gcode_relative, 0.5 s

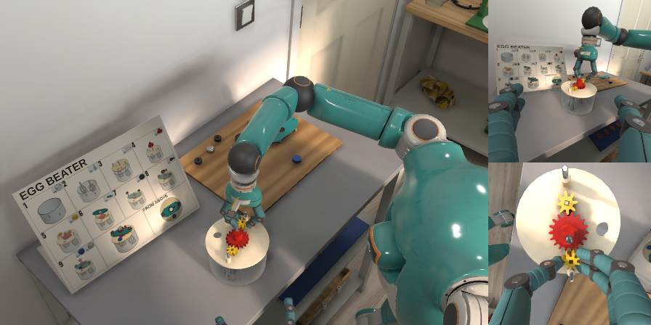R 491 -95 132, 1 -2 -100, 96 -29 2, 17, tips 0 -17 145, 12 17 146, -12 17 147. L 453 196 197, 36 -93 -7, -93 -37 0, 126, tips 0 75 145, 12 -74 147, -12 -74 147. Base. Camera 457 701 1170, 3 -69 -72, -100 -4 0

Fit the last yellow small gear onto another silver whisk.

T1 G91 G1 X-0.1 Y0.4 Z-3.1 A0.0 B0.0 C-14.5 S2.3
